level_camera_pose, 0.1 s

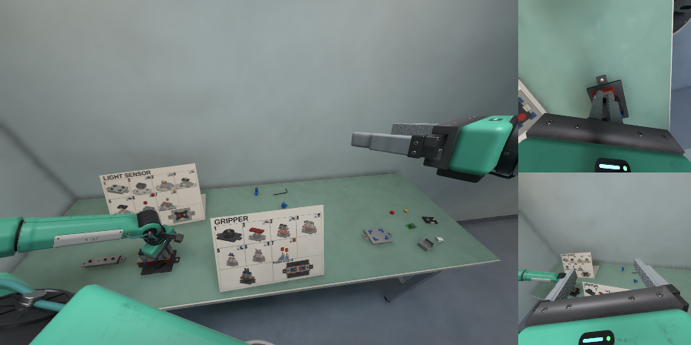R 201 131 256, -51 32 80, 86 11 51, 110. L -370 703 331, -1 100 0, -33 -1 -95, 9. Base. Head 15 40. Camera 1638, 0 64 77, 100 0 0
R550533314449532580586511551110 L408676333499600500467499405009 B500500500 E500500

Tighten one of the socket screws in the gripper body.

L407676333499600500471499404024
